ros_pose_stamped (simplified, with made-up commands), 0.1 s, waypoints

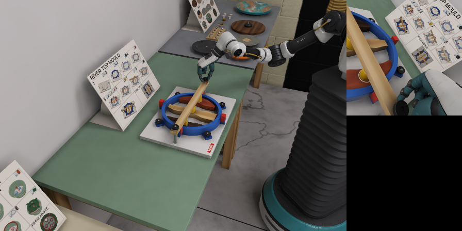R 519 -470 118, 0 0 -100, 94 -33 0, 11, tips 6 27 124, 22 62 126, 6 45 70, -10 41 62, -22 40 56. Base. Camera 1298 706 970, -36 -70 -61, -89 46 -1
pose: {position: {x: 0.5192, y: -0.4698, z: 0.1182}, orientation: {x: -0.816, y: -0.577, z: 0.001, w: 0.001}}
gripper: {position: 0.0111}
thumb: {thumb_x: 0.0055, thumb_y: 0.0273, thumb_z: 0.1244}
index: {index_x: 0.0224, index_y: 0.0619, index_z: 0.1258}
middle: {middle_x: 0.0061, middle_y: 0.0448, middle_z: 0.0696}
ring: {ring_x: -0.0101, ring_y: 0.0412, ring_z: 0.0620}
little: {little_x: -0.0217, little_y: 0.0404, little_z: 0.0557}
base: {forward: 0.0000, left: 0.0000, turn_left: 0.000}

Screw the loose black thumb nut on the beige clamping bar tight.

pose: {position: {x: 0.5185, y: -0.4697, z: 0.1184}, orientation: {x: -0.817, y: -0.577, z: -0.003, w: 0.002}}
gripper: {position: 0.0000}
thumb: {thumb_x: 0.0180, thumb_y: 0.0398, thumb_z: 0.1209}
index: {index_x: 0.0195, index_y: 0.0501, index_z: 0.1217}
middle: {middle_x: 0.0061, middle_y: 0.0448, middle_z: 0.0687}
ring: {ring_x: -0.0102, ring_y: 0.0411, ring_z: 0.0616}
little: {little_x: -0.0212, little_y: 0.0404, little_z: 0.0553}
base: {forward: -0.0004, left: 0.0008, turn_left: 0.001}
